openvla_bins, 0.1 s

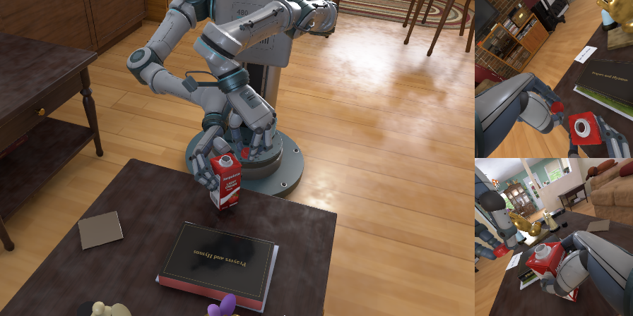R -29 45 858, 52 82 -25, -79 36 -49, 48, tips 14 13 123, 21 77 123, 5 76 123, -12 75 120, -28 74 108. L 22 -15 794, -6 76 65, -77 -45 45, 19, tips 15 -29 121, 24 -63 123, 6 -63 122, -8 -28 64, -17 -31 56. Camera 683, 6 -76 -64

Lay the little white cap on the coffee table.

111 127 122 128 129 129 92 128 128 128 128 128 128 128 128 128 128 128 128 128 128 128 127 134 129 127 136 135 11 128 128 128 128 128 128 128 128 128 128 128 128 128 128 128
